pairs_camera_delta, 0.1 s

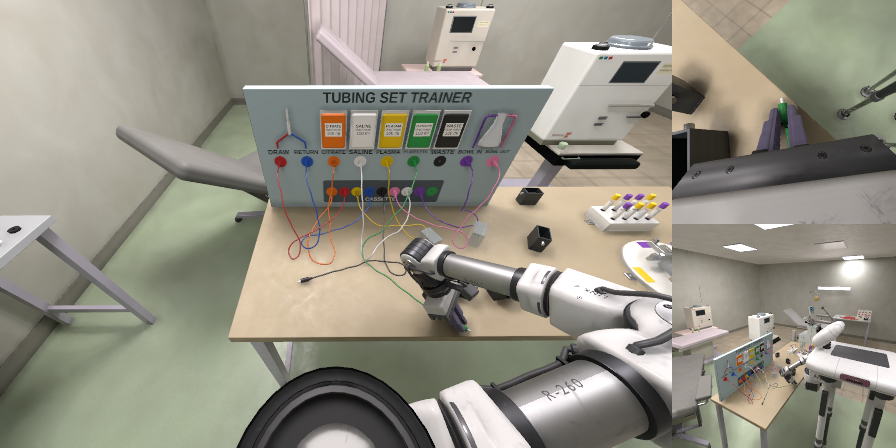R 312 250 615, 55 79 26, -57 58 -58, 11. Base. Head 0 45. Camera 627, 0 -71 -71

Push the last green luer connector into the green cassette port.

position x=+0 y=-4 z=-5 rotation rx=-0.2 ry=-0.1 rz=+0.2 grip=-11 | base forward=+0 left=+0 turn_left=+0.0 | head pan=+0.1 tilt=+0.0
